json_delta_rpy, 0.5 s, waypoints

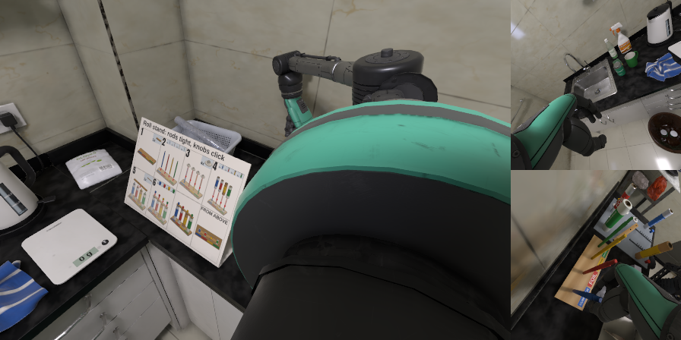R 249 -743 1022, 33 -7 -94, -92 18 -34, 4, tips 13 33 124, 16 59 125, 7 45 63, -10 43 56, -22 42 51. L 386 300 1181, -1 0 -100, -99 -14 1, 30, tips 15 -24 125, 24 -69 126, 6 -69 126, -10 -41 66, -21 -39 59. Base. Head -63 38. Camera 51 -77 1433, 34 -70 -63, -89 -45 2

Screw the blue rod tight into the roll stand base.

{"right": {"position": {"x": 1.3, "y": -0.5, "z": 0.8}, "rotation": {"roll": 0.1, "pitch": -0.3, "yaw": 5.8}, "grip": 0.06, "thumb": {"thumb_x": 0.0, "thumb_y": -0.9, "thumb_z": 0.0}, "index": {"index_x": -0.4, "index_y": 1.9, "index_z": 0.0}, "middle": {"middle_x": 0.0, "middle_y": 0.0, "middle_z": -0.1}, "ring": {"ring_x": -0.1, "ring_y": 0.2, "ring_z": 0.1}, "little": {"little_x": 0.3, "little_y": 0.0, "little_z": 0.0}}, "left": {"position": {"x": 0.3, "y": 0.2, "z": -0.2}, "grip": 0.31, "thumb": {"thumb_x": 0.1, "thumb_y": 0.3, "thumb_z": 0.0}, "index": {"index_x": -0.1, "index_y": 0.7, "index_z": 0.0}, "ring": {"ring_x": 0.0, "ring_y": 0.0, "ring_z": 0.1}, "little": {"little_x": -0.4, "little_y": 0.0, "little_z": -0.7}}}
